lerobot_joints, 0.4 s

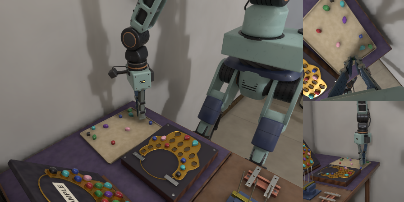R joints 5 55 -31 109 55 31 -47, 421 -229 38, 0 0 -100, -45 -89 0, 11. Torso joints 351. Base. Camera 843 246 494, -60 -59 -54, -69 72 -3
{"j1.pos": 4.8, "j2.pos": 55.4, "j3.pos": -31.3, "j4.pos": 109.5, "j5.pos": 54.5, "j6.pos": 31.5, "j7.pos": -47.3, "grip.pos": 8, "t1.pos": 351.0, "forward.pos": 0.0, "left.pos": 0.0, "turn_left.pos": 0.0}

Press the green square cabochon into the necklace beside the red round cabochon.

{"j1.pos": -9.1, "j2.pos": 52.6, "j3.pos": -38.5, "j4.pos": 113.3, "j5.pos": 57.8, "j6.pos": 35.7, "j7.pos": -23.3, "grip.pos": 5, "t1.pos": 352.3, "forward.pos": -0.1, "left.pos": 0.2, "turn_left.pos": 0.0}
